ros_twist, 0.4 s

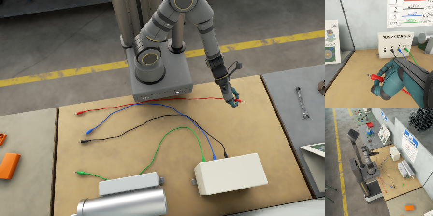R 292 360 102, 29 66 -69, 90 -44 -4, 3, tips 14 27 90, 15 47 92, 5 38 53. Base. Camera 616 -18 918, -41 5 -91, 19 98 -3

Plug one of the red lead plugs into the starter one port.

twist: {linear: {x: 0.089, y: -0.039, z: 0.007}, angular: {x: -0.07, y: 0.08, z: -0.65}}
gripper: {position: 0.000}
thumb: {thumb_x: 0.000, thumb_y: 0.000, thumb_z: 0.000}
index: {index_x: 0.000, index_y: 0.000, index_z: 0.000}
middle: {middle_x: 0.000, middle_y: 0.000, middle_z: 0.000}
cmd_vel: {linear: {x: 0.000, y: 0.000}, angular: {z: 0.000}}
